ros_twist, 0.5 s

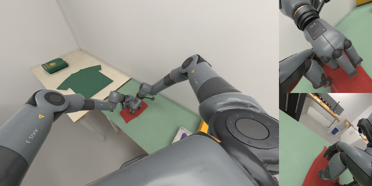R 479 -139 47, 1 0 -100, -35 94 0, 44, tips 17 16 124, 26 77 125, 6 77 125, -13 40 67. L 550 -113 47, -1 0 -100, -35 94 0, 44, tips 17 -17 123, 26 -77 124, 6 -77 125, -13 -40 66. Base. Camera 122 -28 739, 59 -23 -78, -36 -93 0

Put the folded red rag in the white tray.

right_twist: {linear: {x: 0.005, y: -0.001, z: -0.008}, angular: {x: 0.00, y: 0.00, z: -0.01}}
right_gripper: {position: 0.044}
right_thumb: {thumb_x: 0.000, thumb_y: 0.000, thumb_z: 0.000}
right_index: {index_x: 0.000, index_y: 0.000, index_z: 0.000}
right_middle: {middle_x: 0.000, middle_y: 0.000, middle_z: 0.000}
right_ring: {ring_x: 0.000, ring_y: 0.000, ring_z: 0.000}
left_twist: {linear: {x: 0.006, y: -0.002, z: -0.009}, angular: {x: 0.00, y: 0.00, z: -0.02}}
left_gripper: {position: 0.044}
left_thumb: {thumb_x: 0.000, thumb_y: 0.000, thumb_z: 0.000}
left_index: {index_x: 0.000, index_y: 0.000, index_z: 0.000}
left_middle: {middle_x: 0.000, middle_y: 0.000, middle_z: 0.000}
left_ring: {ring_x: 0.000, ring_y: 0.000, ring_z: 0.000}
cmd_vel: {linear: {x: 0.000, y: 0.000}, angular: {z: 0.000}}
